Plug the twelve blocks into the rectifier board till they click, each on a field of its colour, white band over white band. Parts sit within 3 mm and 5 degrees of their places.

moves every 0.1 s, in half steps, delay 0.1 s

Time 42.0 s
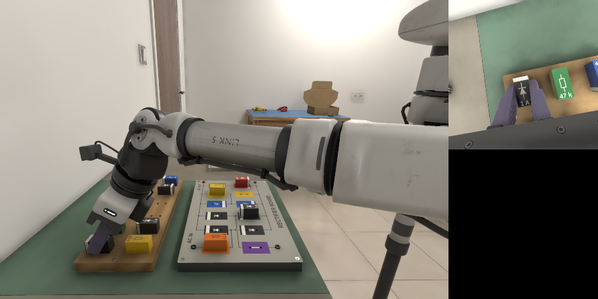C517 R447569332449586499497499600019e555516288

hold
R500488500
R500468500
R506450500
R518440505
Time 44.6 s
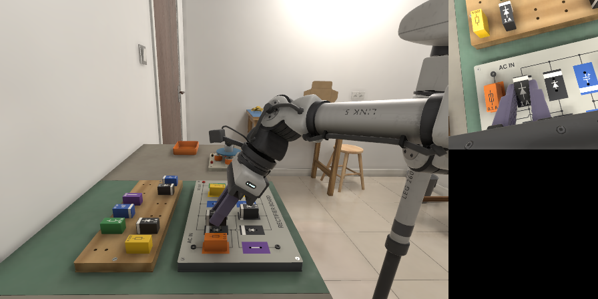C517 R497566348449586499497500600019e581506277

R500526500499500498500
R500536500499500496500
R502544499500500494500
R502554499502500491500
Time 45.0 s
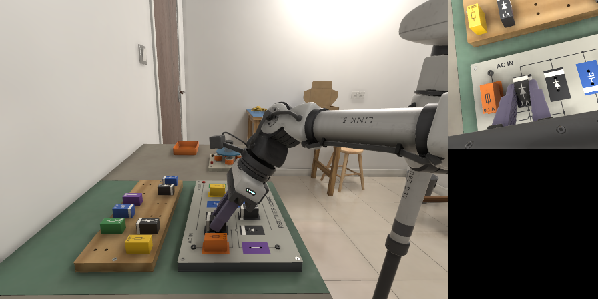C517 R497569347448586498497501600019e580508277

R502548499
R502544499
R500522500500500494500
R500502500499500498500
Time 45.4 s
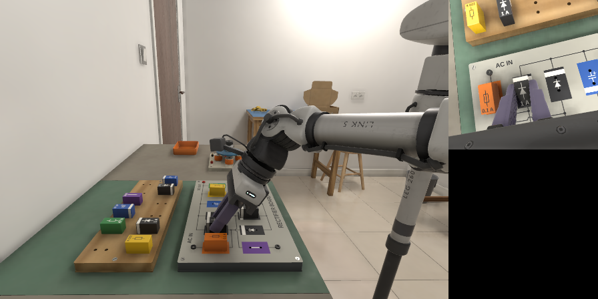C517 R497570347448586499497500600019e580509276

R500496500
hold
hold
R500500500500500500500
hold
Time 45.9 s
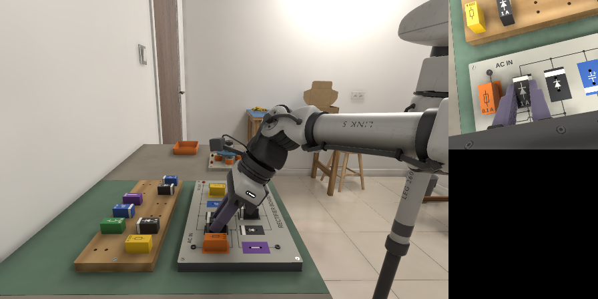C517 R497570347449586499497500600019e580509276

hold
hold
R500500500500500500518
hold
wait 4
